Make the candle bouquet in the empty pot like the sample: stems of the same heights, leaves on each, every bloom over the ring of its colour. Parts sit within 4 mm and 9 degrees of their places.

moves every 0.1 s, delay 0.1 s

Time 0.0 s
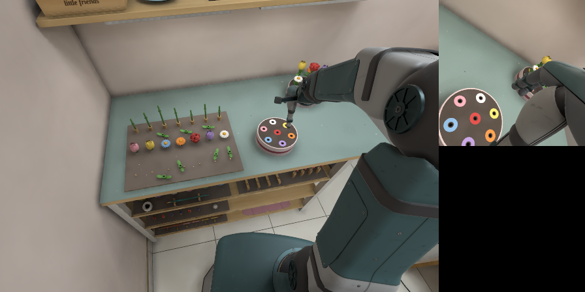C555 R558637381500600500514500599096t515488623i521606624m504606625e548533281

hold
B501500506
B503500520
B505500538
R499500500 B507500553
R499500500 B508500560
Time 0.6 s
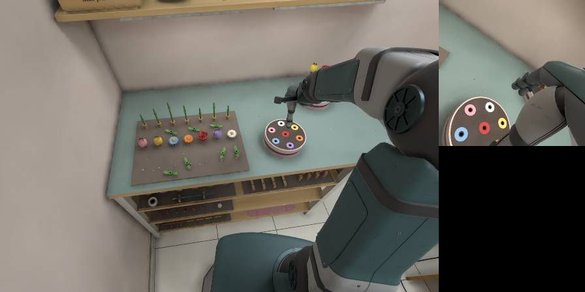C555 R558637381500600500514500599096t515488623i521606624m504606625e548533281

B508500558
B507500547
B505500531
hold
R501500500
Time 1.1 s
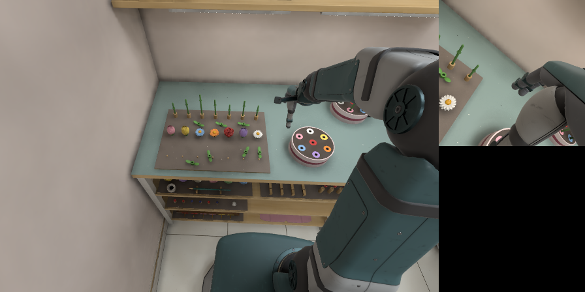C555 R558637381500600500514500599096t515488623i521606624m504606625e548533281

hold
hold
hold
hold
hold
hold
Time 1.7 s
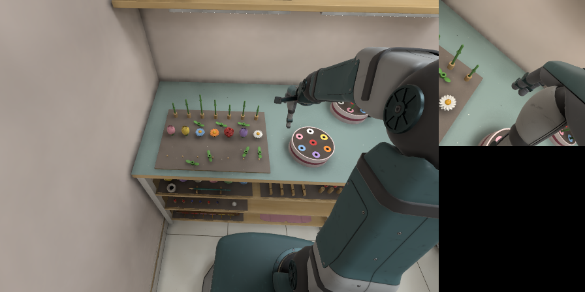C555 R558637381500600500514500599096t515488623i523605624m506606625e548533281

Ri501500500m501500500
Ri502500500m502500500
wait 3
Ri501500500
hold
R500501502t500506501i500491501m500493500
R497506509500499500500t500511501i500485501m500488500
R493511519500498500500t500514501i500486501m500488500
R489517530500497500500t500513500i500489500m500488500
R487522537500496500500t500512500i500489500m500488500
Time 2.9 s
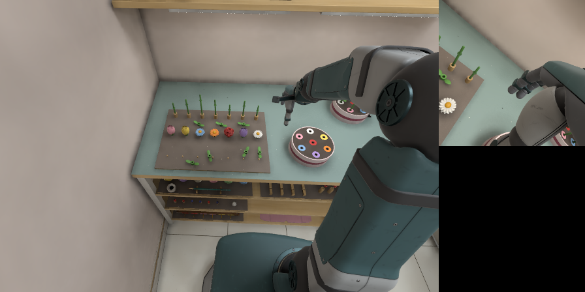C555 R556640387500600500512500599077t515500624i524591626m506594625e548536290

R485524540500496500500t500512500i500490500m501488500
R485525541501496500500t500513500i500489500m501488500
R484525541501497500500t500511500i500488500m500488500
R484524541501497500500t500510500i500488500m500488500
R485524540501497500500t500509500i500487500m500488500
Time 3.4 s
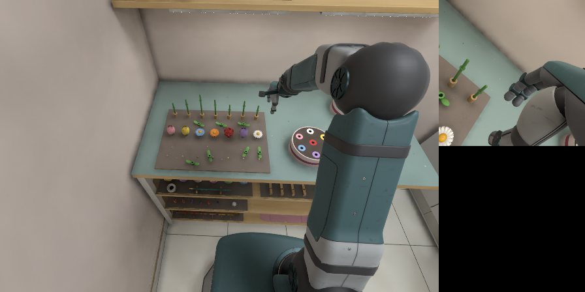C555 R548654408500600499505501600042t515518624i524573626m506576625e547550311

R486522537501497500500t500509500i500494500m500489500
R489518530501498500500t500509500i500495500m500494500
R492512521t500504500m500496500
R495505510m500499500
Rt500504499i500497499m500496499
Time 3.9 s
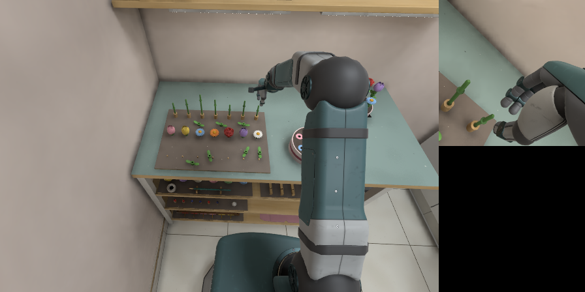C555 R543663424500600499501501600020t515529625i524563626m507564626e545561322

Rt500502500i500499500m500499500
hold
R500503500i500501500
R500513500m500501500
R500523500
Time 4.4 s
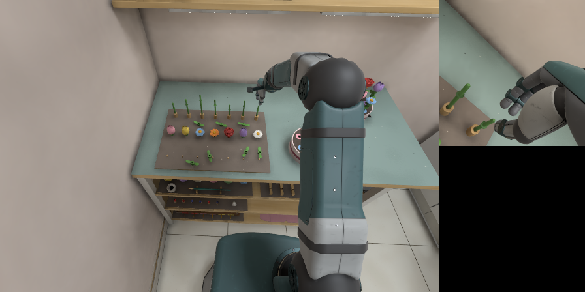C555 R542664425500600500501500600017t515531625i524562626m507562625e545562323

R500529500
R500531500
R500529500
R500524500
R500513500
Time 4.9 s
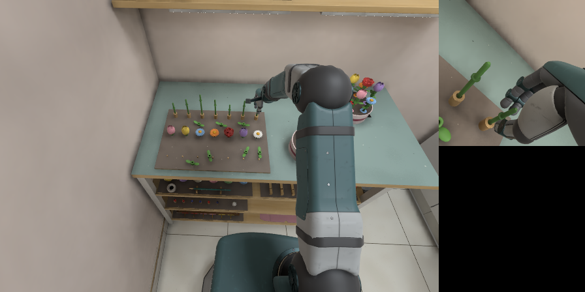C555 R542679424500600500501500600017t515531625i524563625m507563625e545570329

hold
hold
Rt500506500i500495500m500495500
hold
Rt500506500i500495500m500495500
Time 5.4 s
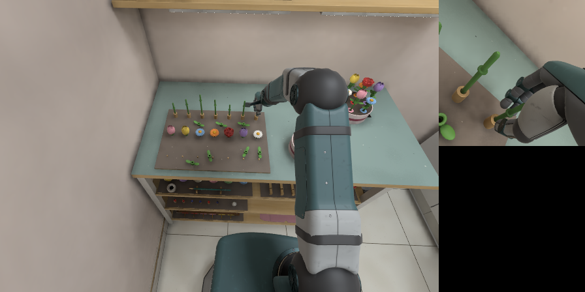C555 R542681424500600500501500600010t515534625i524559626m507559625e545571329

Rt500505500i500495500m500495500
Rt500505500i500495500m500495500
Rt500505500i500494500m500494500
R500497500t500502499i500499499m500499499
R500488500t500502499
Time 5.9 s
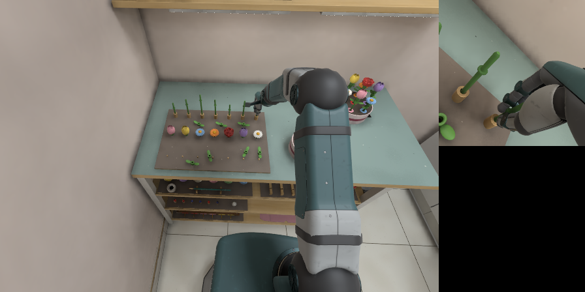C555 R542681425500600500501500600000t515539625i524554626m507554626e545571329

R501478499
R503469497t500503499i500499500m500499500
R506467492
R513469483500502500500
R521475473500504500500
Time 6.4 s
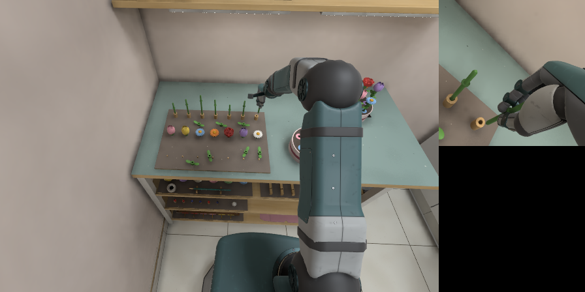C555 R545666421500600500503500600000t515540624i524555626m507555626e546560321

R528482465500505500500
R531488461499506500500
R532491459499507500500
R533492459499507500500
R534492459499508500500
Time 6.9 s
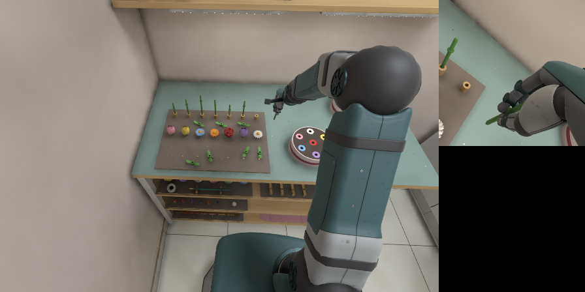C555 R561659400500600501514499599000t515540624i524554626m507554626e552547307

R534491459499508500500
R534491459499508500500
R533494460500508500500
R531503463500508500500
R527512468499507500500
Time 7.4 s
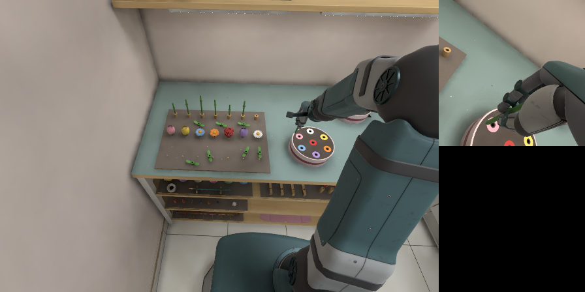C555 R577656379500600501529499596000t515540624i524554626m507554626e556539293

R518519480499505500500
R510520491
R504513497
R502504499
hold
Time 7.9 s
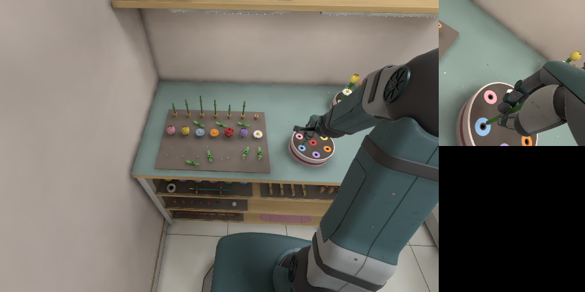C555 R582663373500600500534500594000t515540624i524554626m507554626e558540295

hold
R502508501
R503515501500501500500
R503515501
R501512500
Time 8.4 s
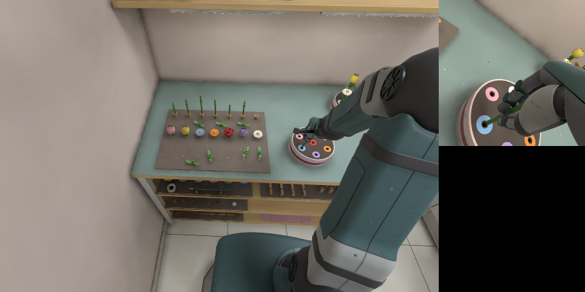C555 R583668373500600500534500594000t515540624i524554626m507554626e560542298

R499513499
R497516498500499500500
R498519499
R499520499
R500513500
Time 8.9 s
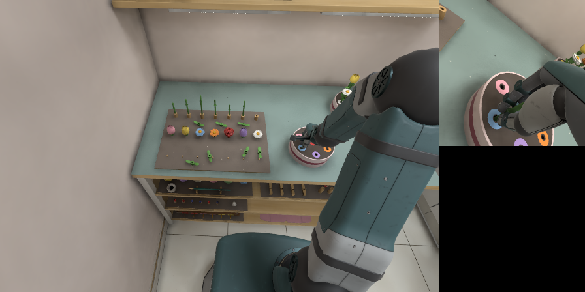C555 R582677373500600500534500594000t515540624i524554626m507554626e562547305

R500504500
hold
hold
Rt500501500
hold
Rt500499500i500501500m500501500
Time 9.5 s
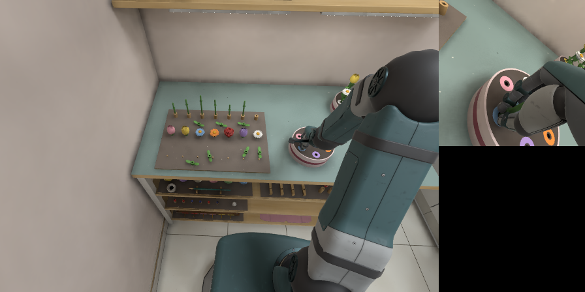C555 R582678373500600500534500594000t515540624i524554626m507554625e562548305

Rt500497500i500504500m500504500
Rt500495500i500506500m500506500
Rt500494500i500507500m500507500
Ri500504500m500504500
hold
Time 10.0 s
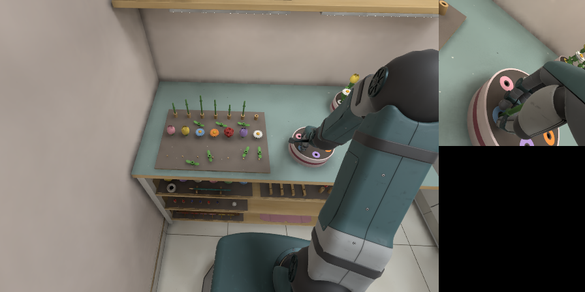C555 R582678373500600500534500594011t515534625i524561625m507561625e562548305

R500498500
R500489500
R500479500
R499471500
R497469502500499500500
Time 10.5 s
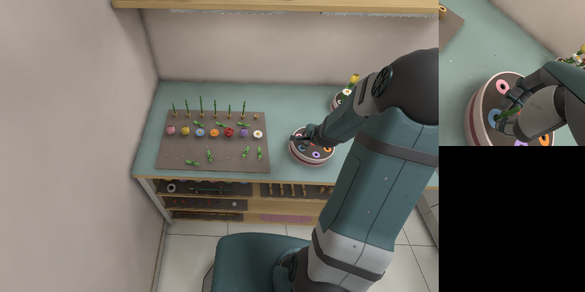C555 R582672373500600500534500594014t515533624i524561625m507561625e560543300

R486476510500496500500
R473485520500493500500t500498500i499501500m500501500
R464493527500491500500
R459497530500490500500i500501500
R457499530500490500500
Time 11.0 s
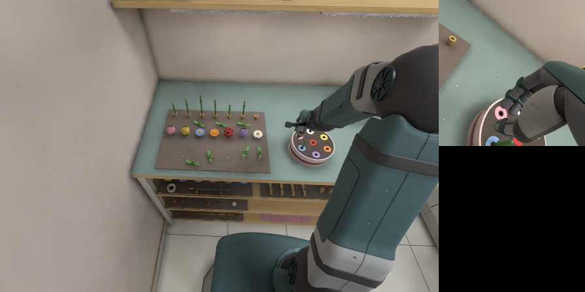C555 R571662382500600500523500597016t515531624i523562625m507562625e554542299

R457499530500490500500
R456499531500491500500
R456499531500491500500
R456499530501491500500
R456499530501492500500
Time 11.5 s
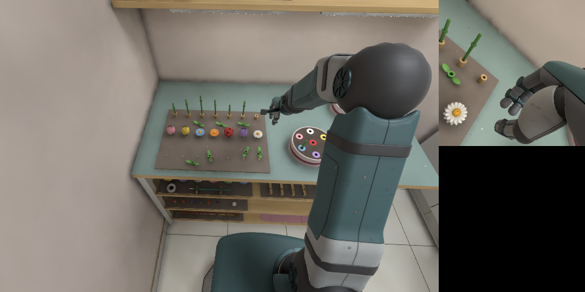C555 R548662398500600499505501600016t515531624i524562625m507562625e546547308

R456498530500492501500
R457498530500493500500
R457499530501493500500
R457499530501493500500
R458501529501494500500
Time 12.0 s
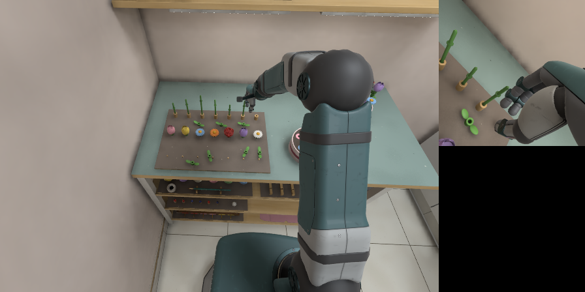C555 R526661415500600500490500600016t515531624i524562625m507562625e538556318

R461503527500494500500
R470508520500496500500
R482512512501498501500
R492508505
hold
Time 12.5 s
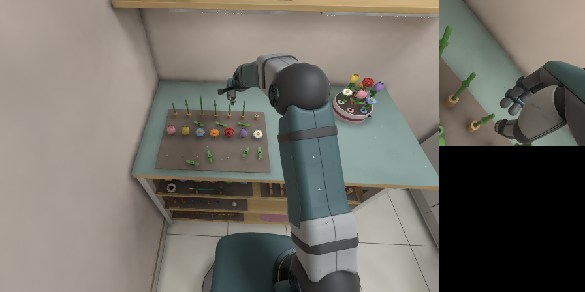C555 R511665426500600500483500598016t515531624i524563625m507562625e532566325

R499500500
hold
R500502500
R500509500
R500518500
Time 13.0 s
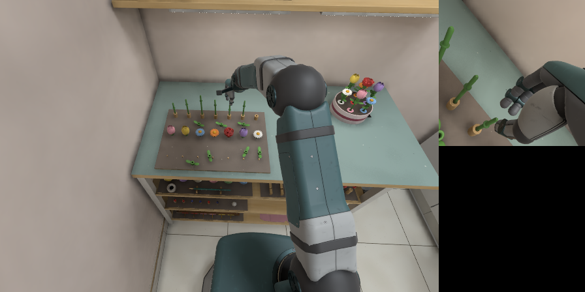C555 R510666426500600500483500598016t515531624i524563625m507562625e532567325

R500526500
R500528500
R500526499
R500521500
R501512500
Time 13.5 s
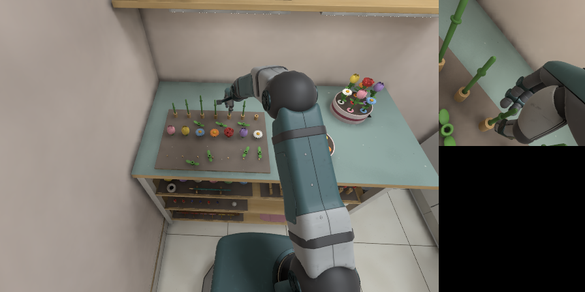C555 R510679426500600500483500598016t515531624i524563625m507562625e531574329

R501504500
hold
Rt500506500i500495500m500495500
hold
Ri500494500m500494500
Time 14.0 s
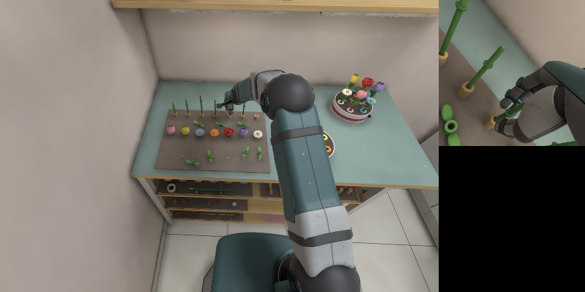C555 R510681426500600500483500598009t515535625i524559626m507559626e531574330

Rt500505500i500494500m500494500
Rt500505500i500494500m500494500
Rt500505500i500494500m500495500
Rt500501499i499498499m500499499
Rt500502499m499499499
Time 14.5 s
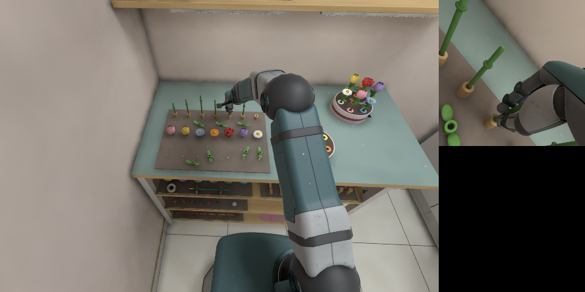C555 R510681426500600500483500598000t515538625i525553626m507553626e531574330

R500498500
R500488500
R500477499
R502467498
R505462496
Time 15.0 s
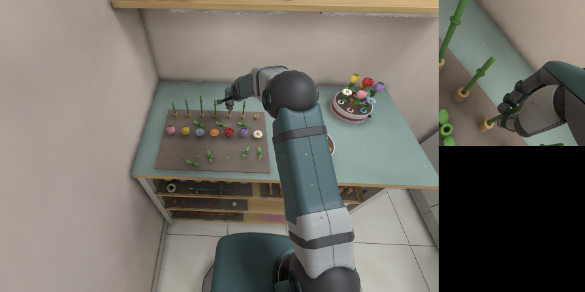C555 R510672426500600500483500598000t515539624i524554625m506553625e532569327

R514463488500502500500
R524466480499503500500
R534471474499505500500
R540476471500506500500
R544480471500507500500
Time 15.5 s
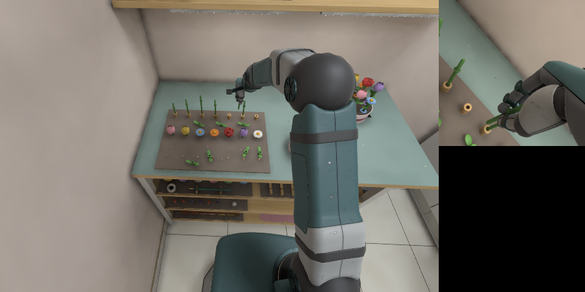C555 R524655415500600501490499599000t515539624i524554625m506553625e538553314

R547482472499508500500
R549486474499509500500
R552490476499509500500
R554495480499510500500
R556499482499511500500
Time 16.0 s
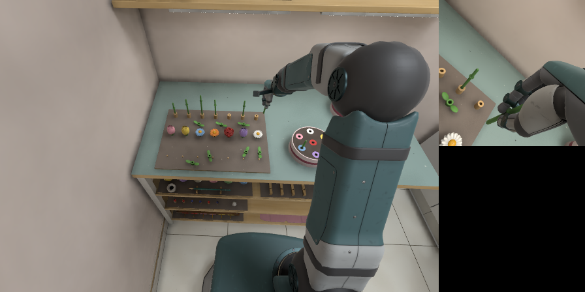C555 R550649401500600500507500600000t515539624i524554625m506553625e547543302

R557503485500511500500
R557507488500511499500
R557512491500511499500
R556516494500510500500
R555519496499510500500
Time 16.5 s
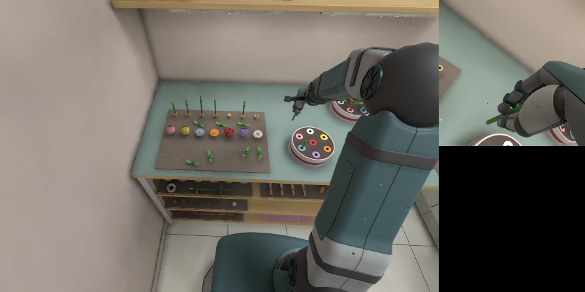C555 R579653395500600500527500596000t515539624i524554625m506553625e557544302

R552520498500509500500
R539521499500507499500
R525520500500504499500
R512512500
hold
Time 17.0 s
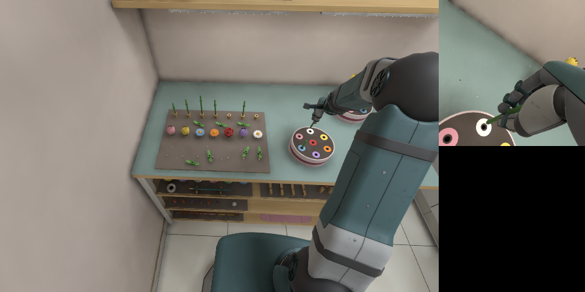C555 R596663395500600500537500593000t515539624i524554625m506553625e565550307

R501500499
hold
R501501500
R502507500
R503514500500501500500
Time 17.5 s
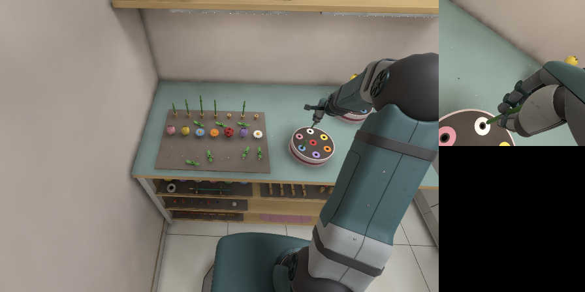C555 R597664395500600500537500593000t515539624i524554625m506553625e565551308

R502515500
R500513500
R498513499
R498516499
R499519500
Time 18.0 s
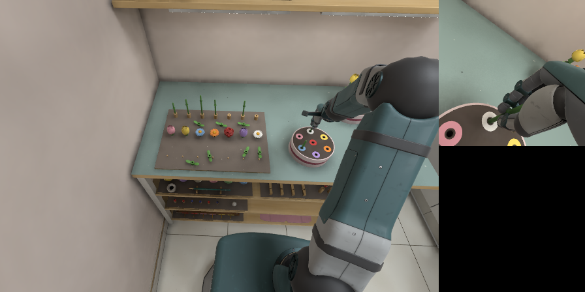C555 R597672395500600500538500593000t515539624i524554625m506553625e567554312

R499520500
R499512500
hold
R500500500
R500500500500500500500
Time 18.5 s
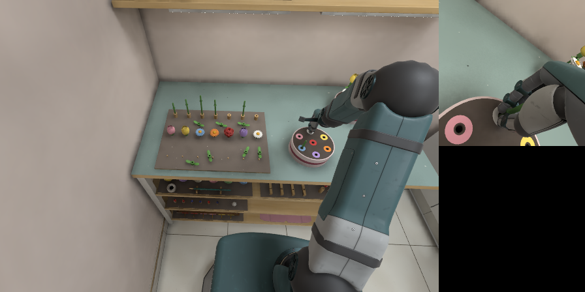C555 R596678395500600500538500593000t515539624i524554625m506553625e568557315

hold
Rt500501500i500499500
Rt500499500i500501500m500501500
Rt500496500i500503500m500504500
Rt500494500i500506500m500506500
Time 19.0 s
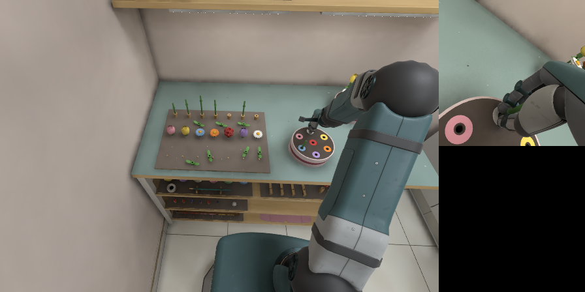C555 R596678395500600500538500593002t515538625i524555625m506554625e568557314

Ri500507500m500509500
Rm500506500
Ri500502500m500503500
R500498500
R500488500
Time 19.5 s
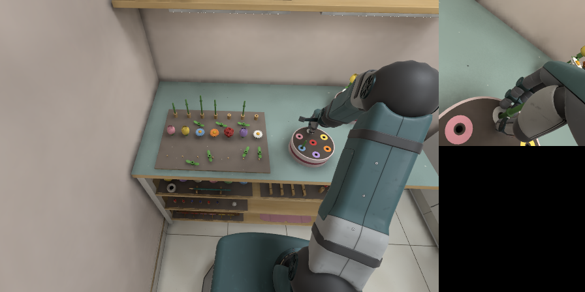C555 R596678395500600500538500593014t515533625i524561625m506562625e568557314

R500476500
R499466500
R496460500500499500500t500498500i500502500m500501500
R485463500500497500500
R472470500500495500500
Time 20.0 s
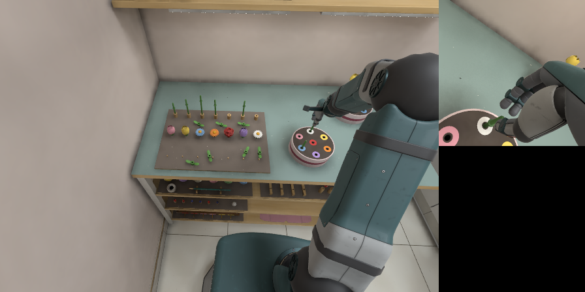C555 R593661395500600500536500593016t515531625i524562625m506562625e563548306

R459478500500492500500
R451484501500491500500
R447487502500490500500
R446487503500489500500
R445488504500489500500
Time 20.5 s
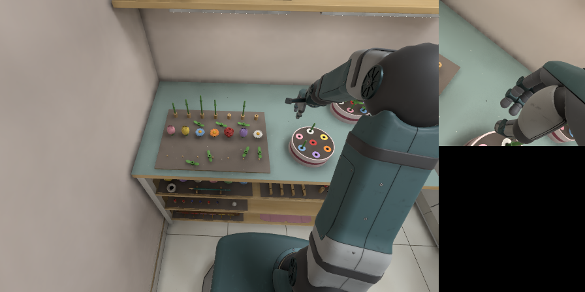C555 R569651395501600501519499598017t515531625i524563625m506563625e553542300

R444490505500490501500
R444491506500490501500
R444492507501489500500
R444493508501489500500
R444495508500489500500
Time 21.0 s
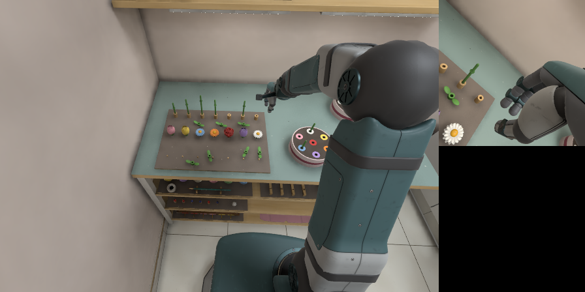C555 R540646399500600502499498600017t515531625i524563625m506563625e544541299

R445497509500490500500
R445498510500490501500
R444499512501491501500
R444501512501491501500
R445502513501491500500
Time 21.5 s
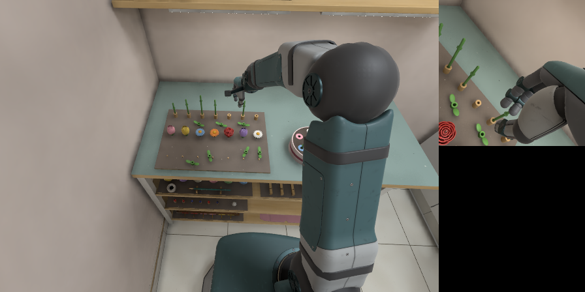C555 R511646405500600502481498598017t515531625i524563625m506563625e535545304

R446503514500491500500
R447505515500492500500
R447506515501492501500
R448507516501493501500
R448509517501493501500
